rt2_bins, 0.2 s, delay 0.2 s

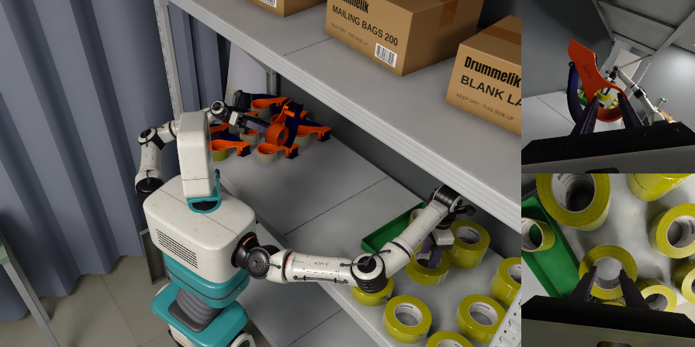R 408 -601 96, 0 1 -100, -77 -64 -1, 54. L 450 7 281, 0 -100 0, -81 -1 58, 44. Base. Camera -643 -811 1301, 58 48 -66, 61 -79 -3

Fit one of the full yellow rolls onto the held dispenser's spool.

0 131 164 140 142 129 128 119 128 128 128 128 128 128 139 128 128 128
